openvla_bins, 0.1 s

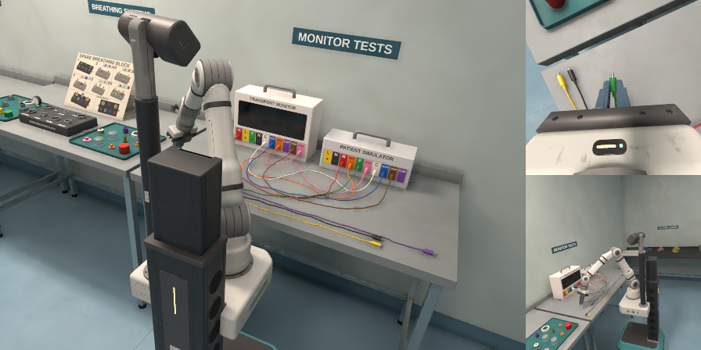R -353 -111 1558, -37 64 67, 69 -30 66, 11. Base. Camera 1557, 7 -88 -47

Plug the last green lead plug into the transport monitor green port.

142 123 131 127 141 135 0 128 128 128
